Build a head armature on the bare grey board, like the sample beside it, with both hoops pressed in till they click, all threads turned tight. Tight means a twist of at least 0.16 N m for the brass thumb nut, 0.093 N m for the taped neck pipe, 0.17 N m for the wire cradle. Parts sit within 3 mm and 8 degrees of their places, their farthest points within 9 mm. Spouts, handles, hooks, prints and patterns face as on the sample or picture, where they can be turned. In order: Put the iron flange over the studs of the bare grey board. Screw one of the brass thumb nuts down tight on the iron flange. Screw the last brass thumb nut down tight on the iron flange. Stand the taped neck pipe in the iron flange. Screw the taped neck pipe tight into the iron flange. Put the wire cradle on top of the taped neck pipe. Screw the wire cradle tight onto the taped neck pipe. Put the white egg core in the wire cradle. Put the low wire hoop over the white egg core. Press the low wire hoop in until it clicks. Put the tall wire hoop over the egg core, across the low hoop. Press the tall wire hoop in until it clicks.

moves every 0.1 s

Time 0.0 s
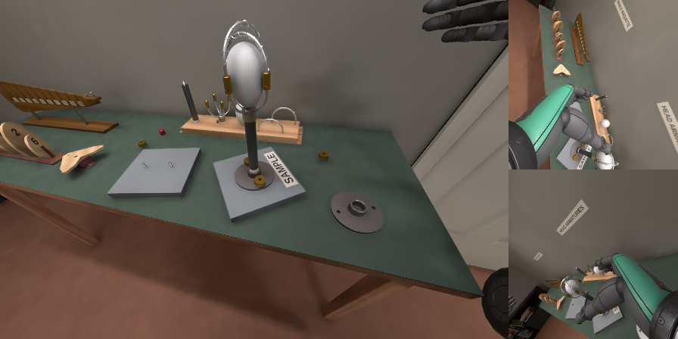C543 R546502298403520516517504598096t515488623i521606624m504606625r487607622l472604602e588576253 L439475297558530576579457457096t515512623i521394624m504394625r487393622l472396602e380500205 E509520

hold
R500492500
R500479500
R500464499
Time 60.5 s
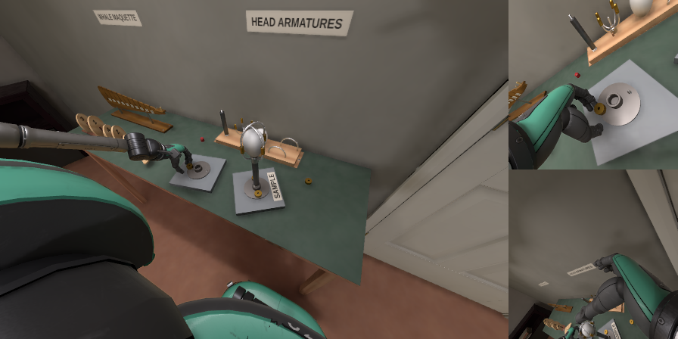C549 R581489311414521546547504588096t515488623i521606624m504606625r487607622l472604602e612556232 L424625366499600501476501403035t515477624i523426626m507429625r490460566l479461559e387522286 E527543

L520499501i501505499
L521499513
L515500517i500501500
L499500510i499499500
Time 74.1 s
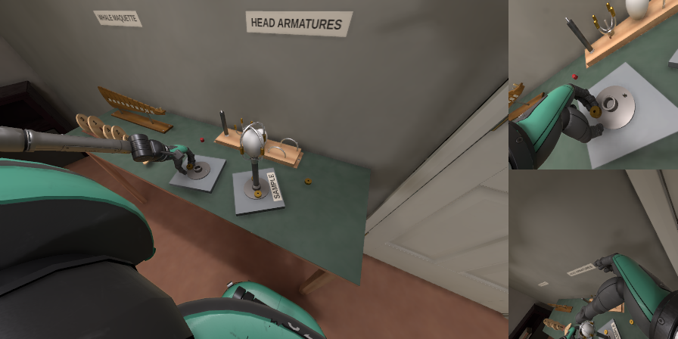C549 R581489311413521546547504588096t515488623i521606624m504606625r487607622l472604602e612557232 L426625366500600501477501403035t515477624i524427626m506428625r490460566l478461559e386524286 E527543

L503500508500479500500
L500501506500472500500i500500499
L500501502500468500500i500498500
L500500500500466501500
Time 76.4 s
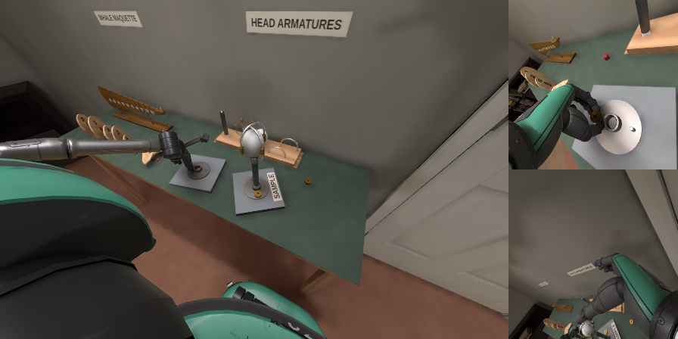C549 R581489311413521546547504588096t515488623i521606624m504606625r487607622l472604602e612557232 L426626368499600501548501412022t515475624i524438626m506438626r490460566l478461559e388537291 E527543

L500500500500501500500
L500500500500506500500i499508497m499509496r500500497l501499497
L500499500500511500500r500500497
L500499500500513500500l500500498
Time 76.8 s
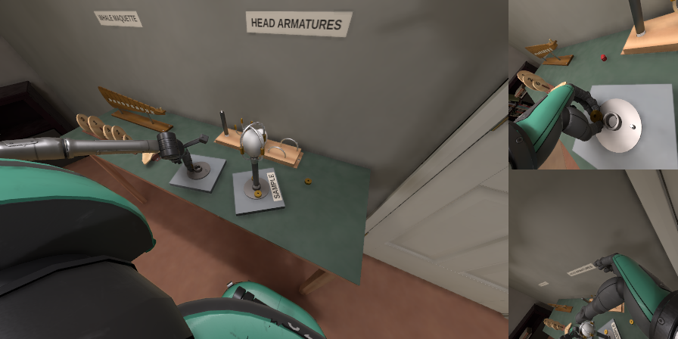C549 R581489311413521546547504588096t515488623i521606624m504606625r487607622l472604602e612557232 L426626368499600501542501409018t516472624i524438625m506440625r490460562l479460556e387536290 E527543

L500499500500513500500t500483495i498508498m500509497r500500497l500500498
L500499500500509500500t500480494i498510497m500510496l500500498
Lt500478493i498511497m500511496r500499497l500499498
Lt500477492i499512496m500511495r500499497l500499498
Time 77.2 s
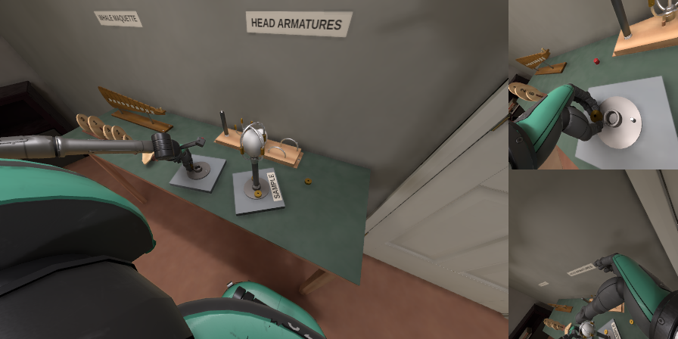C549 R581489311413521546547504588096t515488623i521606624m504606625r487607622l472604602e612557232 L426626368499600501530501405018t516472624i523438625m506440625r490460560l479460554e387533289 E527543

Ll500499498
Lr500499498l500499498
hold
hold
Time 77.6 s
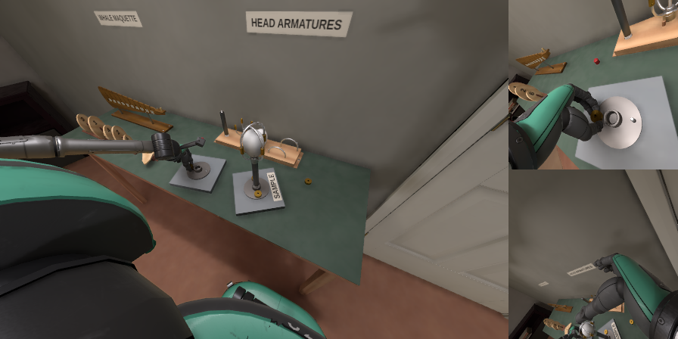C549 R581489311413521546547504588096t515488623i521606624m504606625r487607622l472604602e612557232 L426626368499600501530501405018t517472624i524439625m507440625r490458557l478458551e387533289 E527543

Lt499477492r499499499
hold
L501499500
L502499500
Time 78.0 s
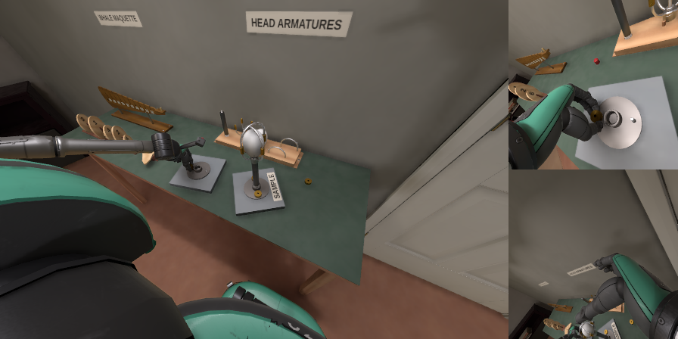C549 R581489311414521546547504588096t515488623i521606624m504606625r487607622l472604602e612557232 L426626368499600501531501405018t516472624i524439625m507440625r489458556l478458551e387533289 E527543

hold
hold
L501499500500510500500
L501499500500520500500
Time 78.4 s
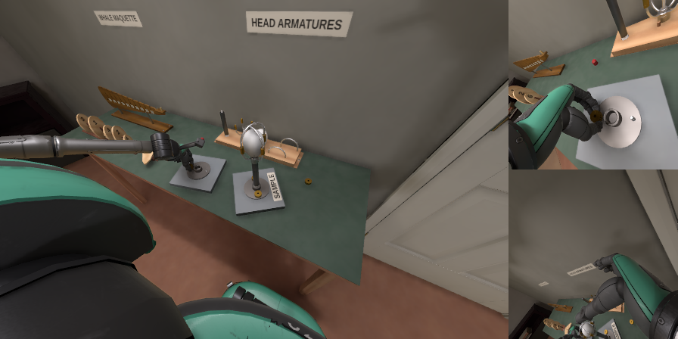C549 R581489311414521546547504588096t515488623i521606624m504606625r487607622l472604602e612557232 L427626368499600501523501403018t516472624i524439625m507440625r489458556l478458551e387533289 E527543

L501499500500525500500
L501499500500524499500
L502499500500516499500
hold
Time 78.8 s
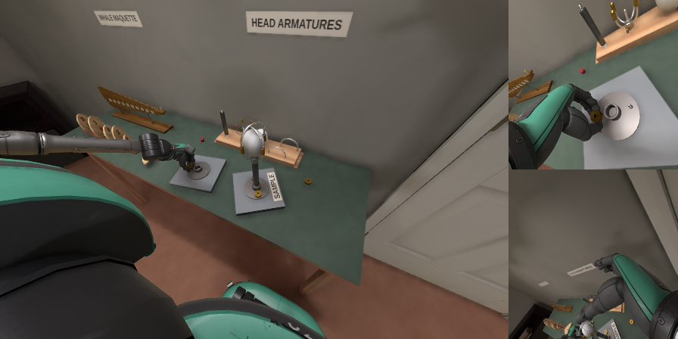C549 R581489311414521546547504588096t515488623i521606624m504606625r487607622l472604602e612557232 L427626368499600501496501400018t516472624i524439625m507440625r489458556l478458551e386528287 E527543

L502499500
hold
hold
L502499499500510500500
L502499499499520500500
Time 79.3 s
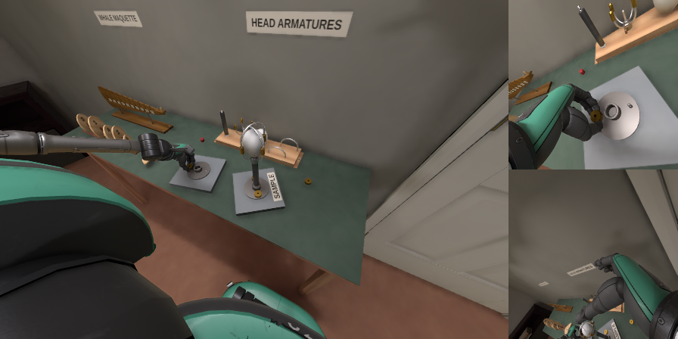C549 R581489311414521546547504588096t515488623i521606624m504606625r487607622l472604602e612557232 L426626368499600501492501400018t516472624i524438625m507440625r489458556l478458551e386528287 E527543

L503500499499525500500
L503499499500524500500
L503499499501516499500
hold
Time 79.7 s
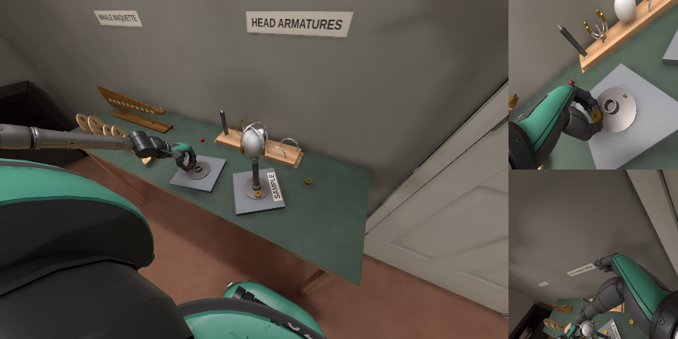C549 R581489311414521546547504588096t515488623i521606624m504606625r487607622l472604602e612557232 L427626368499600501463501407017t516472624i525438625m506441625r489458556l478458551e387525288 E527543

hold
hold
hold
L503499498499499500500t499488497i498506498m500505498
L503499498499498500500t501500500i499500500m500501500
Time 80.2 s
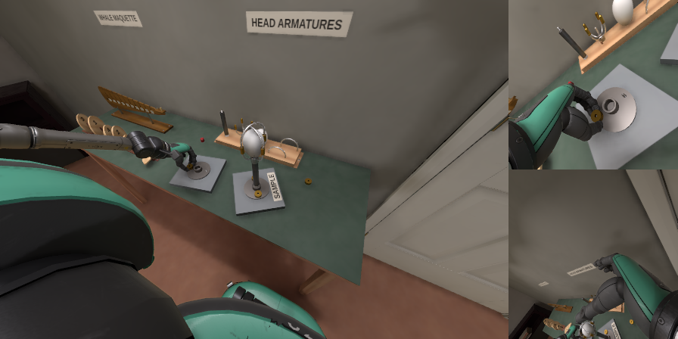C549 R581489311414521546547504588096t515488623i521606624m504606625r487607622l472604602e612557232 L427626368499600501462501407017t516472624i524438625m506441625r489458556l478458551e387525288 E527543

L503499498499496500500t500501500i500499500m500499500
L502500498500492500500t500501500i501498500m500499500
L501500498500483500500t500501500i501498500m500498499
L501501498500472500500t500502500i500497500m500498499
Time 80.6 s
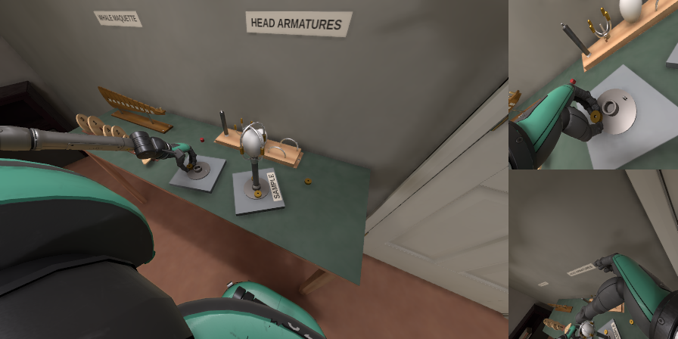C549 R581489311413521546547504588096t515488623i521606624m504606625r487607622l472604602e612557232 L427625368499600501473501404023t516474624i525436625m507438626r489458556l478458551e386526287 E527543

L500500499500459500500t500505500i500494500m500492499r500500503l501502502
L500500500500451500500t500503500i499495500m500491499r500501504l501503503
L499499500500453500500t499501500r501503504l501502505
L499500500500462500500t499499500m500498500r500501505
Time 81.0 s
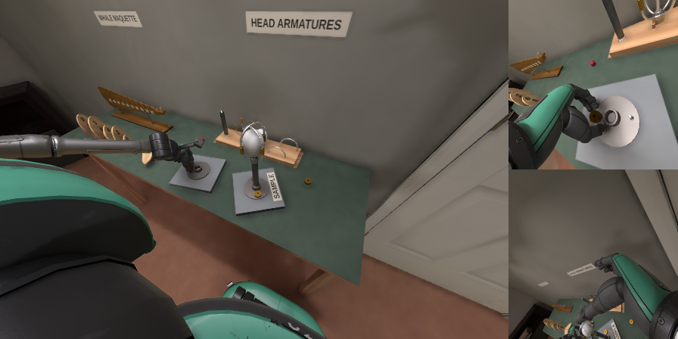C549 R581489311413521546547504588096t515488623i521606624m504606625r487607622l472604602e612557232 L427626368500600500531500405033t516478624i524431625m507429625r490459560l479461554e387533289 E527543

L499500500500477501500m500501501r500500504l500500503
Lt500499500r500500504
Lr500500502l500500502
Lr500500502
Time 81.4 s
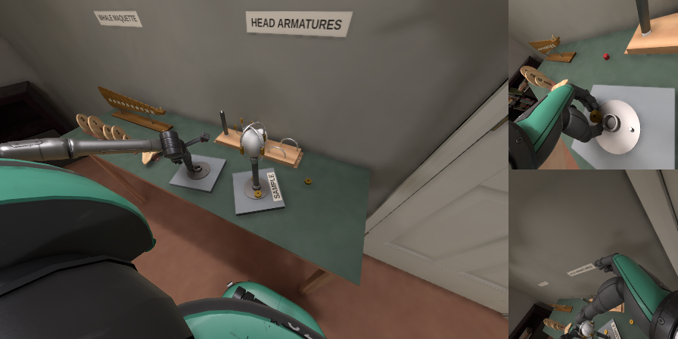C549 R581489311414521546547504588096t515488623i521606624m504606625r487607622l472604602e612557232 L427626368499600500549501413032t515476624i524430625m507430625r490459565l478461558e388537291 E527543

L500499499l501500502
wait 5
L499500500
hold
hold
hold
L499500500t500495500i500505500m500505500
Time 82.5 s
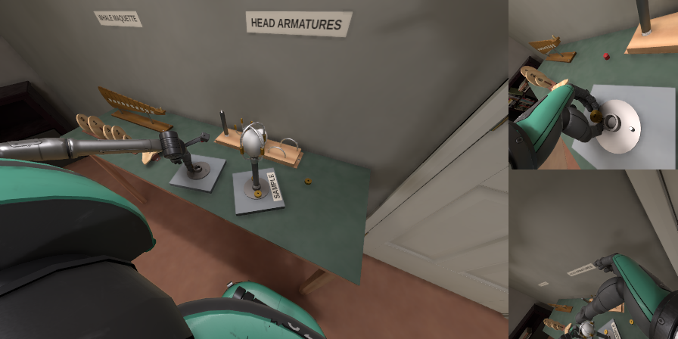C549 R581489311413521546547504588096t515488623i521606624m504606625r487607622l472604602e612557232 L427626368499600500549501413032t515476624i524430625m507430625r490459566l479461559e388537291 E527543

L499500501500501499500
Lt500495500i500505500m500506500
Lt500501500i500505500m500506500
Li500505500m500506500
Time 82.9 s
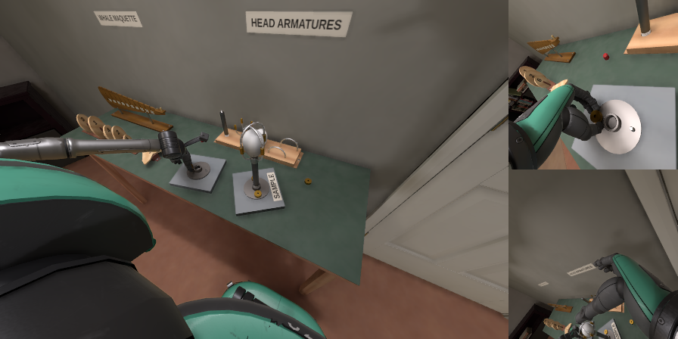C549 R581489311413521546547504588096t515488623i521606624m504606625r487607622l472604602e612557232 L426626368500600500548500412023t515474625i524436625m507435626r490459566l479461559e387537291 E527543

Li500505500m500506500
L500500500t500497499i500501499m500501499
Lt501487497i499504498m500504497r500500499l500500499
Lt502478494i498507497m499507496r500500497l500500498
L500500499501502500500t502474492i498511496m499511495l501500497
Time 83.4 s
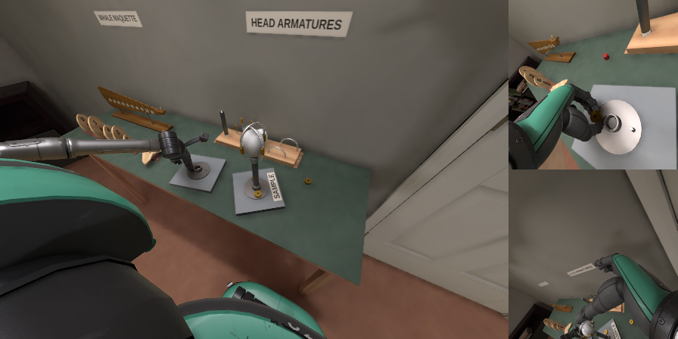C549 R581489311413521546547504588096t515488623i521606624m504606625r487607622l472604602e612557232 L426626368500600500548500413019t515473624i524439625m507439625r490459565l479461558e388537291 E527543

L500499500501506500500t502476492r500500497
L499499500500510500500i498512496r500500497l501499497
L500499500500513500500
L500499500500513500500t500477492r500500497l500500498
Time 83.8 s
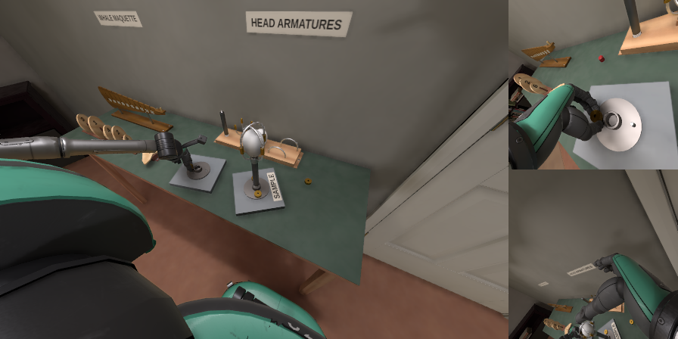C549 R581489311413521546547504588096t515488623i521606624m504606625r487607622l472604602e612557232 L426626368500600501538501407018t517472624i524438625m506440625r490459561l479460555e387534290 E527543

L500499500500509500500r500499497l500500498
hold
hold
Lt498477492m500509496r500499498l500499498
hold
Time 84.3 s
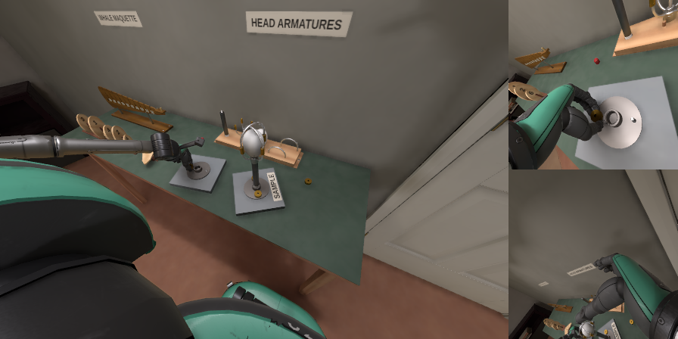C549 R581489311413521546547504588096t515488623i521606624m504606625r487607622l472604602e612557232 L426626368500600501531501405018t517472624i523438625m506441625r490458557l479460552e387533289 E527543

hold
L501500501500510500500t498477492r499499499l500499499
L501500501500520500500
L501499500500525500500
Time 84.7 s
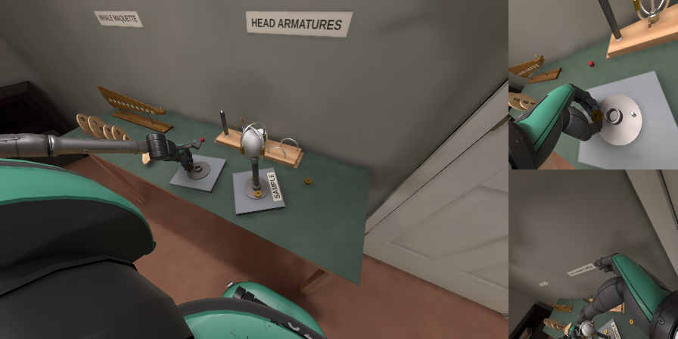C549 R581489311414521546547504588096t515488623i521606624m504606625r487607622l472604602e612557232 L426626368499600501519501402017t515471624i523438625m506442624r490457556l478459551e386531288 E527543

L502499500500524500500
L502499500501516500500i498514495m500507497
L502499500
L502499500500502499500
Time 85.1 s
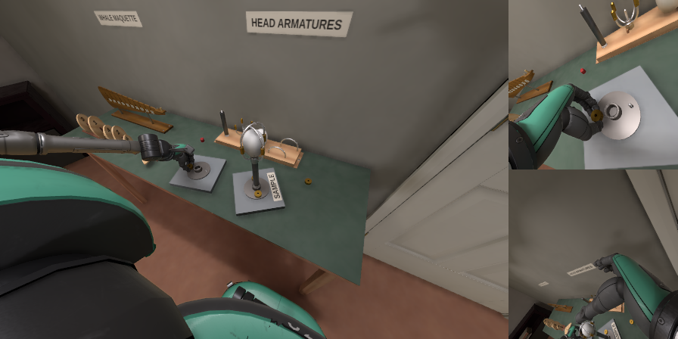C549 R581489311414521546547504588096t515488623i521606624m504606625r487607622l472604602e612557232 L426626368499600502497501400017t517472624i523437625m506442624r489457556l478459551e386528287 E527543

hold
Lt497477492m500507497
hold
hold
L502499500500501500500t496479493i499513496m500506497
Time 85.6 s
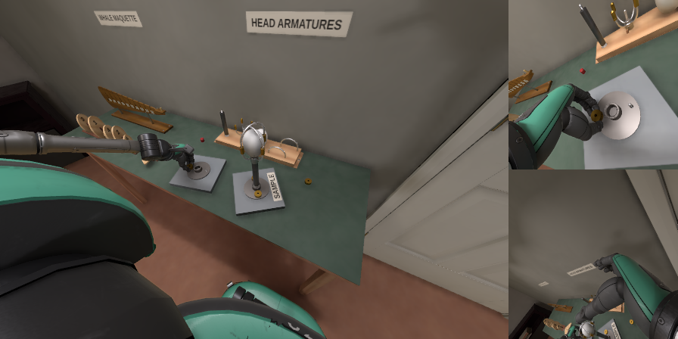C549 R581489311414521546547504588096t515488623i521606624m504606625r487607622l472604602e612557232 L426626368500600501496501400017t517472624i523438625m506442625r489457556l478459551e386528287 E527543

L502498500t498490498i500506499m500503499
L502489500t500501500i499500500m500499500
L500479498501500499500t500501500i499499500e498486492
L493474487503497497500t500502499i499498499m500499499e496474483
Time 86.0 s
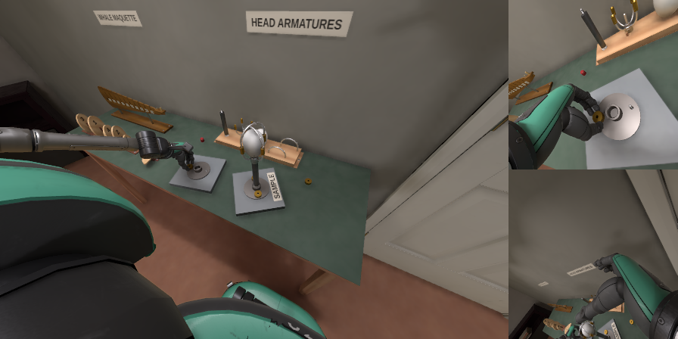C549 R581489311414521546547504588096t515488623i521606624m504606625r487607622l472604602e612557232 L426622368500600501496501400019t516473624i523437626m506440625r489457556l478459551e386525286 E527543

L484477474505494494500t500503500i500496500m500495500r500501501l500501501e495468474
L480485472506493493500t499506500i500492500m500489500r500502504
L481494477505494493500t499504500r500501504l500501504
L484498482504495495500i501495500r501502504
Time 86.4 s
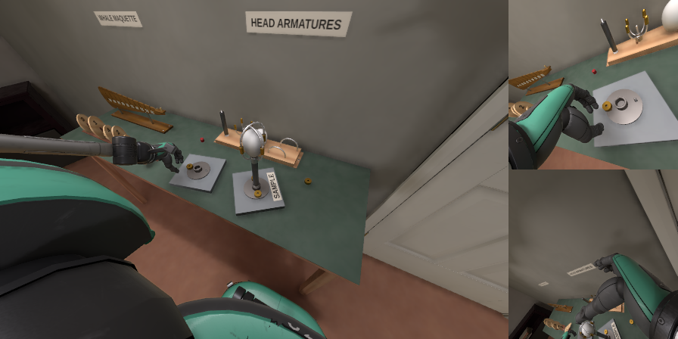C549 R581489311413521546547504588096t515488623i521606624m504606625r487607622l472604602e612557232 L421615360507599509503509400029t516477624i523432625m506433625r490459558l478459552e383515276 E527543

L484498484504495496500m500497501r500501505l501501506
L482497485504494496500r500501505
L480497484505494495500r500500504l501501504
L478498484506494494500
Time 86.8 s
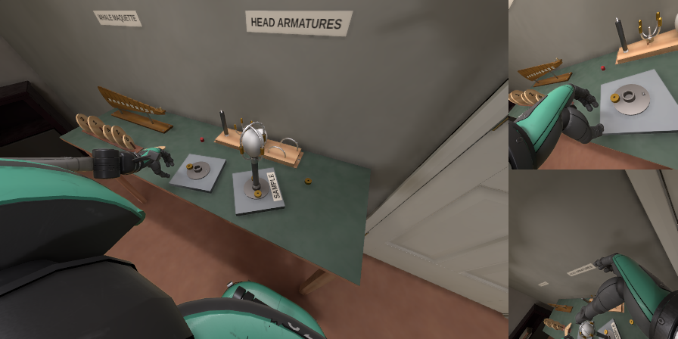C549 R581489311413521546547504588096t515488623i521606624m504606625r487607622l472604602e612557232 L414615354512598515512514402035t515478624i524428625m506428625r490460564l478461558e379519262 E527543

L477499483506493494500r500500501
L473497484507492494500l500500501
L468494485508490494500
L471492490507490494500
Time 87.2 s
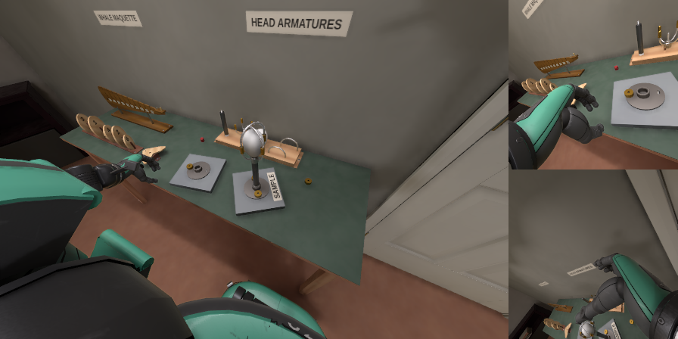C549 R581489311413521546547504588096t515488623i521606624m504606625r487607622l472604602e612557232 L402613347519594528526523406035t515478624i524428625m506428626r490460566l479461560e378531240 E527543

L478491495506492496500e506517471
L488493499504496498500e505514484
Le503509492
hold
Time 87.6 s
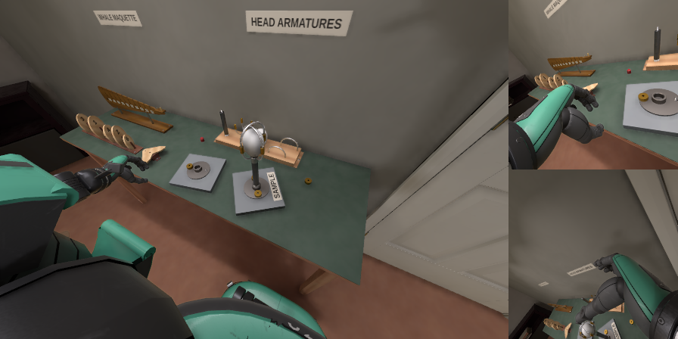C549 R581489311413521546547504588096t515488623i521606624m504606625r487607622l472604602e612556232 L396611345521592535533527410035t515478624i524428625m506428626r490460566l478461560e380536232 E527543

hold
hold
hold
B500503500
